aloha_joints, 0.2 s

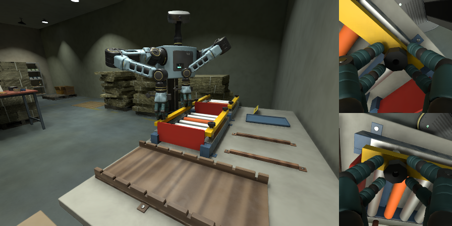R joints 31 89 -54 126 -104 73 88, 342 -354 124, -1 0 -100, -65 76 1, 31, tips 19 -24 131, 19 23 131, -19 23 131, -19 -23 131. L joints 105 -10 -118 117 -90 55 -80, 213 -65 123, -1 0 -100, -92 40 1, 31, tips 19 24 131, 19 -24 131, -19 -23 131, -19 23 131. Torso joints 878. Base. Camera 1033 -791 379, -78 55 -28, 58 81 -3
[1.838, -0.179, -2.064, 2.051, -1.568, 0.967, -1.389, 0.28, 0.019, 0.024, 0.131, 0.019, -0.024, 0.131, -0.019, -0.023, 0.131, -0.019, 0.023, 0.131, 0.549, 1.555, -0.937, 2.194, -1.812, 1.269, 1.539, 0.28, 0.019, -0.024, 0.131, 0.019, 0.023, 0.131, -0.019, 0.023, 0.131, -0.019, -0.023, 0.131, 0.878, 0.000, 0.000, 0.000]

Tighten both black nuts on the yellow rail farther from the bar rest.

[1.838, -0.172, -2.063, 2.058, -1.575, 0.968, -0.774, 0.28, 0.019, 0.024, 0.131, 0.019, -0.024, 0.131, -0.019, -0.023, 0.131, -0.019, 0.023, 0.132, 0.542, 1.559, -0.931, 2.198, -1.817, 1.263, 0.949, 0.28, 0.019, -0.024, 0.131, 0.019, 0.023, 0.131, -0.019, 0.023, 0.131, -0.019, -0.023, 0.131, 0.878, 0.000, 0.000, 0.000]
